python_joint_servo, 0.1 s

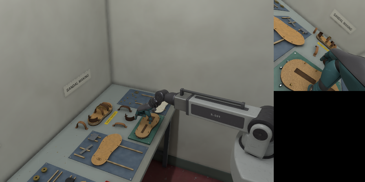R joints 16 83 57 14 -48 -20, 674 -128 880, 1 3 -100, 100 -3 1, 53, tips 15 -2 122, 16 96 121, 6 36 87, -9 31 79, -18 32 70. Torso joints 646. Base. Camera 262 911 1758, 34 -79 -51, -92 -40 0
arm.servo_j([0.279, 1.445, 0.057, 0.243, -0.829, -0.349])
arm.gripper.move(0.053)
arm.move_thumb(0.015, -0.002, 0.122)
arm.move_index(0.016, 0.096, 0.121)
arm.move_middle(0.006, 0.036, 0.087)
arm.move_ring(-0.009, 0.031, 0.079)
arm.move_little(-0.018, 0.032, 0.070)
torso.move(0.646)
base.move(0.000, 0.000, 0.000)

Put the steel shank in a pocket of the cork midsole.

arm.servo_j([0.189, 1.450, 0.079, 0.170, -0.813, -0.184])
arm.gripper.move(0.040)
arm.move_thumb(0.015, 0.009, 0.115)
arm.move_index(0.016, 0.088, 0.117)
arm.move_ring(-0.009, 0.031, 0.078)
